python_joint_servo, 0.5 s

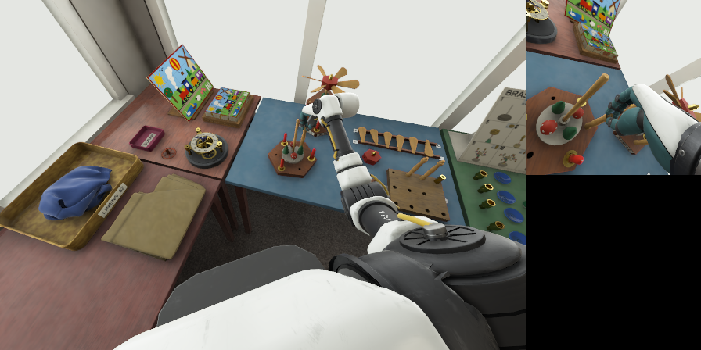R joints 28 26 78 34 -66 -19, 588 -399 147, 10 -2 -99, 97 21 9, 1, tips 14 40 124, 24 57 126, 5 55 124, -10 43 56, -22 42 51. Torso joints 442. Base. Camera 60 -28 732, 52 -18 -84, -32 -95 0
arm.servo_j([0.487, 0.451, 1.355, 0.602, -1.144, -0.339])
arm.gripper.move(0.001)
arm.move_thumb(0.014, 0.040, 0.124)
arm.move_index(0.024, 0.057, 0.126)
arm.move_middle(0.005, 0.055, 0.124)
arm.move_ring(-0.010, 0.043, 0.056)
arm.move_little(-0.022, 0.042, 0.051)
torso.move(0.442)
base.move(0.000, 0.000, 0.000)

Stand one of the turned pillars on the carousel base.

arm.servo_j([0.487, 0.450, 1.355, 0.601, -1.143, -0.340])
arm.gripper.move(0.025)
arm.move_thumb(0.014, 0.027, 0.124)
arm.move_index(0.023, 0.067, 0.125)
arm.move_middle(0.007, 0.067, 0.125)
arm.move_ring(-0.010, 0.040, 0.064)
arm.move_little(-0.022, 0.041, 0.056)
